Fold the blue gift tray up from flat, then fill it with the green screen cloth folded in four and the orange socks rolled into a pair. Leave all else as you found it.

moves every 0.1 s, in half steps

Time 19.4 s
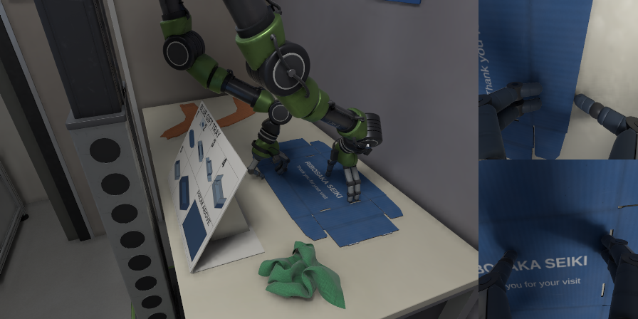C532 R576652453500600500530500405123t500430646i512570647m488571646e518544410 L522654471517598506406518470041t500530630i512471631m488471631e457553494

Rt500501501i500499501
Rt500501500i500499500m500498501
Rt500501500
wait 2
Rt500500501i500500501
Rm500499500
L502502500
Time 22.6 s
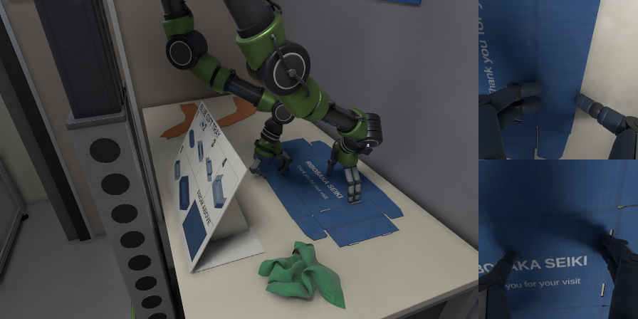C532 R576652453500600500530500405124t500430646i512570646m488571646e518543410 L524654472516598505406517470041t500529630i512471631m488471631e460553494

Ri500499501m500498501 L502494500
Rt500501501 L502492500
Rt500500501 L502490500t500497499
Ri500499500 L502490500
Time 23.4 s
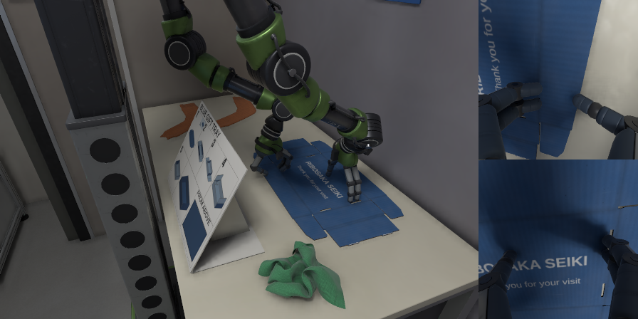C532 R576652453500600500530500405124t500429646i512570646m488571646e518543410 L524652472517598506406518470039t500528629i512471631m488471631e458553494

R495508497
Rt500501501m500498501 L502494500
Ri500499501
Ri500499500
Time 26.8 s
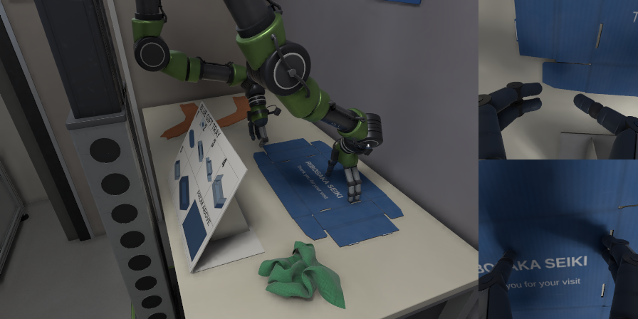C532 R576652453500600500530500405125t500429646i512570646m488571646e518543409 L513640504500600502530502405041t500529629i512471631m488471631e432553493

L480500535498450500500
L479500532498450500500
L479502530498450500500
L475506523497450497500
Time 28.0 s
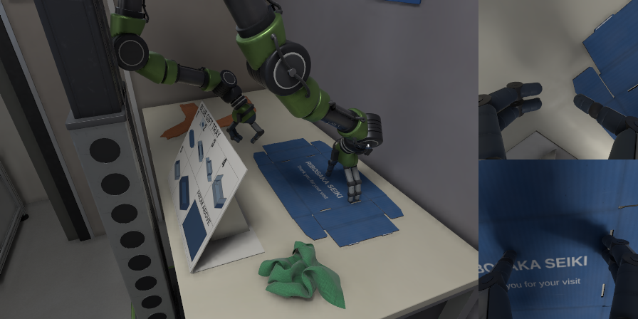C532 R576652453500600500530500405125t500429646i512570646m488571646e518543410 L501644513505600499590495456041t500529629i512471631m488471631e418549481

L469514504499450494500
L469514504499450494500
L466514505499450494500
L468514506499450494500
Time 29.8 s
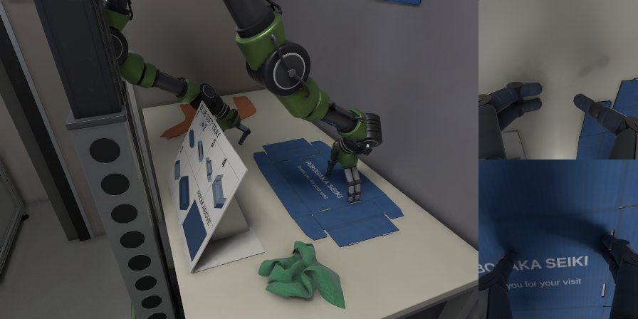C532 R576652454500600501530501405125t500430646i512571646m488572646e518544410 L490650515513599503597486520041t500529629i512471631m488471631e407543475

R471506529
R468506534
R465506538
R465506540
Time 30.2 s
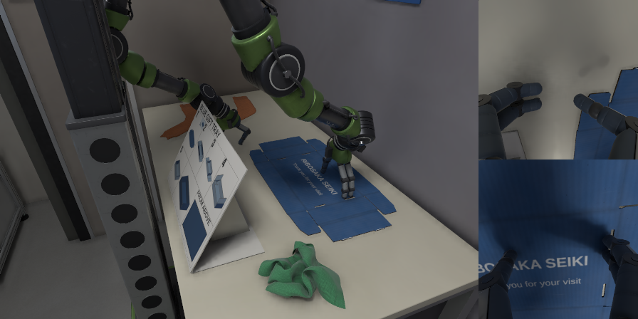C532 R572652459500600501531500405125t500429646i512571646m488572646e515545411 L490650515513599503597486520041t500529629i512471631m488471631e407543475

R465506540
R465506540
R465508538
R463508537
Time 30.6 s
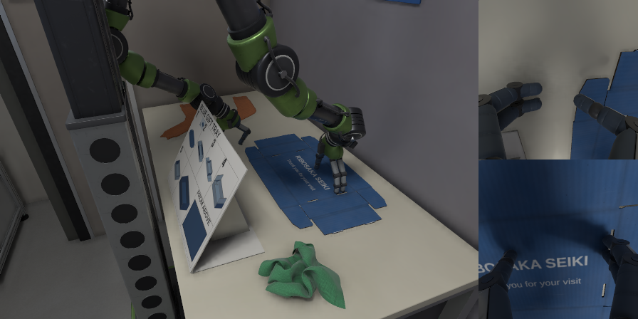C532 R568652464500600501531500405125t500429646i512571646m488572646e513545413 L490650515513599503597486520041t500529629i512471631m488471631e407543475

R465506540
R463506539
R465506540
R465506538
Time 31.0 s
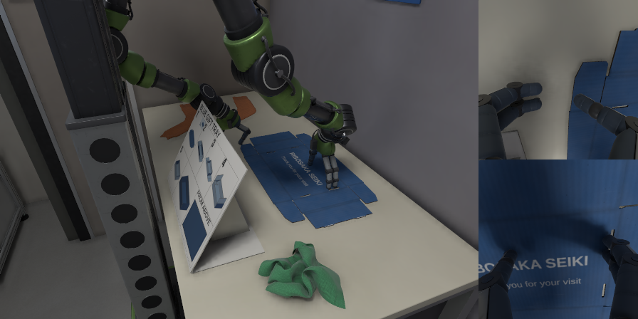C532 R563652471500600501531500405125t500429646i512571646m488572646e511546415 L490650515513599503597486520041t500529629i512471631m488471631e407543475

R465506538
R465506538
R465506540
R467506540
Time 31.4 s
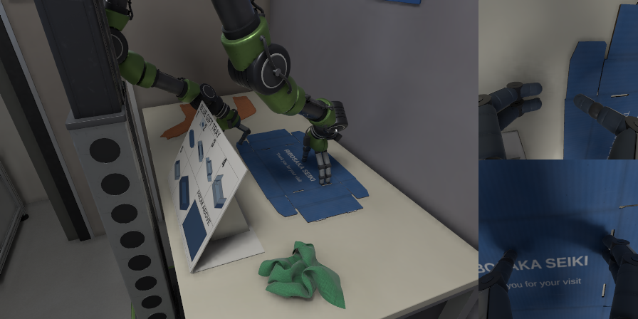C532 R559652477500600501530500405125t500429646i512571646m488572646e509546417 L490650515513599503597486520041t500529629i512471631m488471631e407543475

R467506540
R467506538
R465506538
R465506538
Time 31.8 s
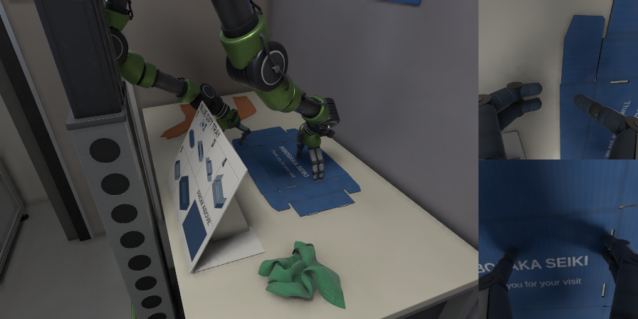C532 R555652483500600501531500405125t500429646i512571646m488572646e508545420 L490650515513599503597486520041t500529629i512471631m488471631e407543475

R465506538
R465506538
R465506538
R465506538
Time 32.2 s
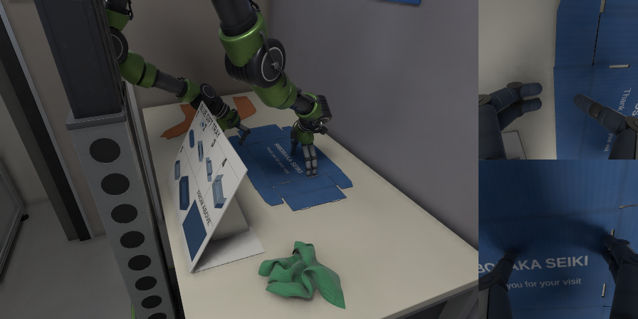C532 R550652489500600501531500405125t500429646i512571646m488572646e508544423 L490650515513599503597486520041t500529629i512471631m488471631e407543475

R471506533
R476506526
R483506515
hold
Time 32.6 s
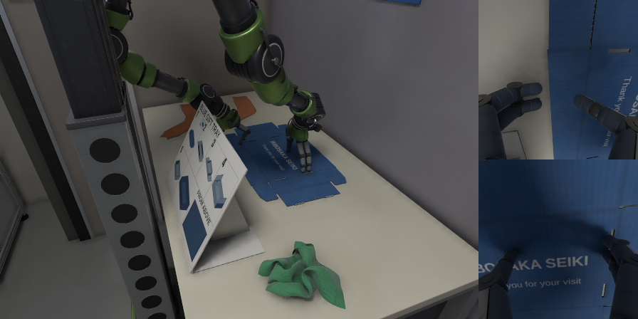C532 R547652494500600501531500405125t500429646i512571646m488572646e507543426 L490650515513599503597486520041t500529629i512471631m488471631e407543475

hold
hold
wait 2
R494510499
R495512497
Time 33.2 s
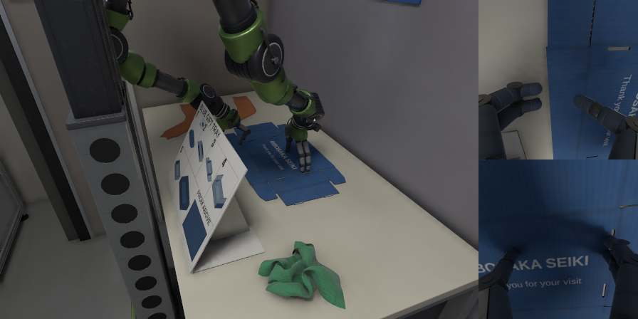C532 R547652495500600501531501405125t500430646i512571646m488572645e507543426 L490650515513599503597486520041t500529629i512471631m488471631e407543475

R495512497
hold
hold
hold
Rt500499499
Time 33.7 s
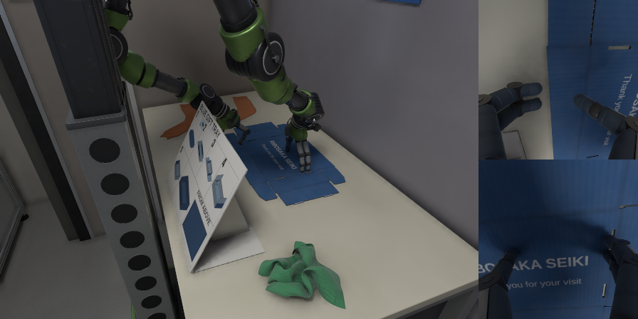C532 R547652495500600501531501405125t500430646i512572646m488573645e508542427 L489650515514599503597486520041t500529629i512471631m488471631e407543475

hold
hold
hold
L500502500500498500500
L500504500
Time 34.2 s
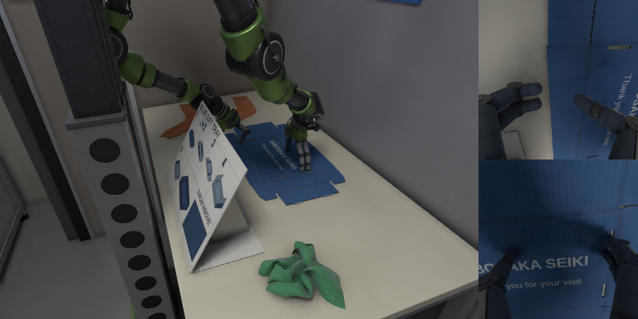C532 R547652495500600500531500405126t500429645i512571646m488572645e508542427 L489650515514599503597486520041t500529629i512471631m488471631e407543475

L502508500500494500500
R495512495 L504510501500492500500
Ri500499501 L504512501500492500500
L504514501500490500500
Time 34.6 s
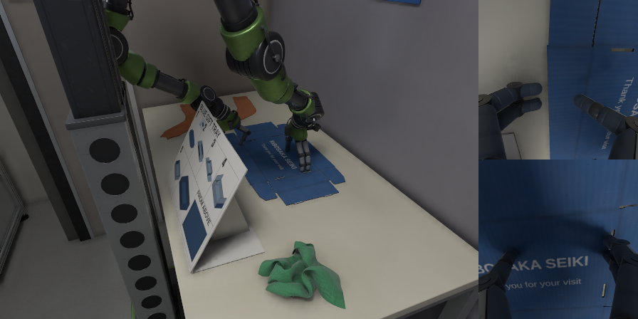C532 R547652495500600500531500405126t500429645i512571646m488572645e508542428 L490651515513599503596486524041t500529629i512471631m488471631e407544477

R495512493 L503514503500490502500
L503514503500490500500
L503510503
L502508500500494500500
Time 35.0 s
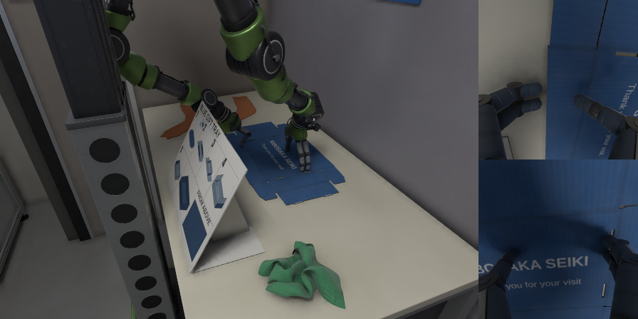C532 R547652495501600500531500405126t500429645i512571646m488572645e508542428 L490653516513599504595486528041t500529629i512471631m488471631e408544480

hold
hold
hold
hold
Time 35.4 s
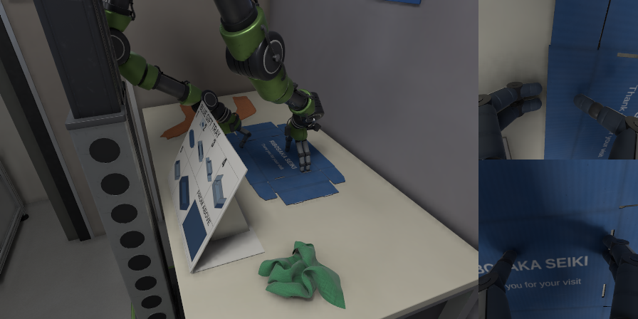C532 R547652495501600500531500405126t500429645i512571646m488572645e508542428 L490654516513599504595487530041t500529629i512471631m488471631e408545480

hold
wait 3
L502500498
hold
hold
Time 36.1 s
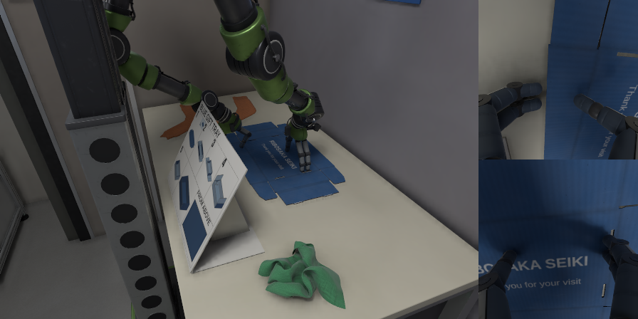C532 R547652495501600500531500405126t500429645i512571646m488572645e508542428 L491654516513599504595487530041t500529629i512471631m488471631e408545481

hold
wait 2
L500502500
hold
L500504500
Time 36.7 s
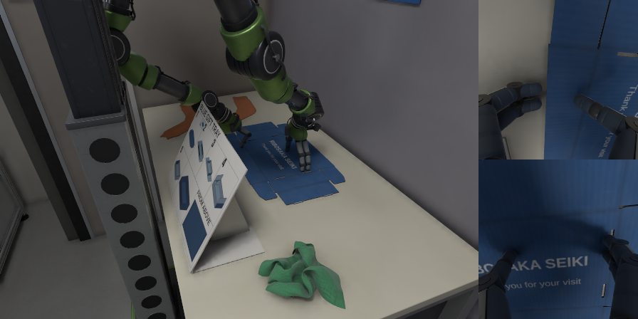C532 R547652495501600500531500405126t500429645i512571646m488572645e508542428 L491654516513599504595487530041t500529629i512471631m488471631e408545481

hold
L500504500
hold
L500504500
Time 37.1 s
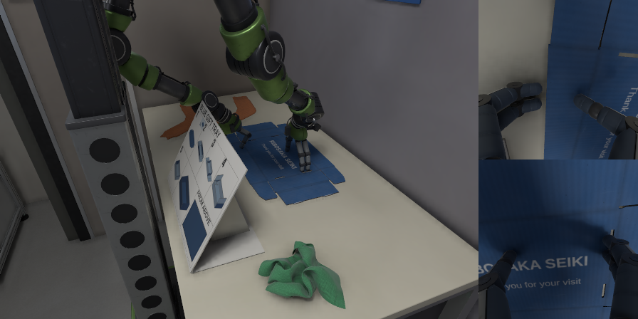C532 R547652495501600500531500405126t500429645i512571646m488572645e508542428 L491655516513599504595487530041t500529629i512471631m488471631e408545481

L500504498
L502504498
L502504498
L504504501
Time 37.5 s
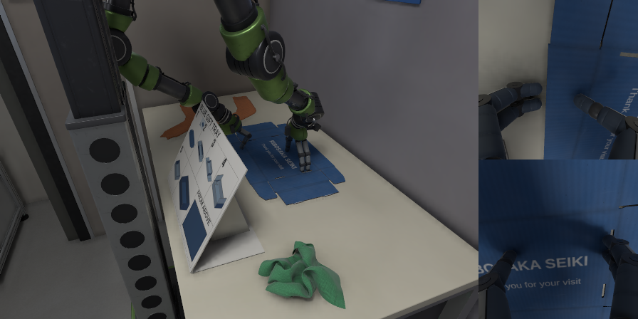C532 R547652495501600500531500405126t500429645i512571646m488572645e508542428 L491655516513599504595487530041t500529629i512471631m488471631e409545481

L504504501i500501500m500501500
L506502501
hold
L506502501
